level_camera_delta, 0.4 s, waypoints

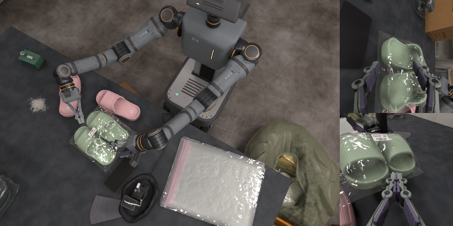R -407 1162 417, 33 47 -82, -93 0 -37, 0. L -231 1141 270, -80 59 -5, -58 -76 28, 73. Camera 1250, 0 93 36, 100 0 0

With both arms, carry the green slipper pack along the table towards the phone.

R488532504499499499500 L482532508501497499499
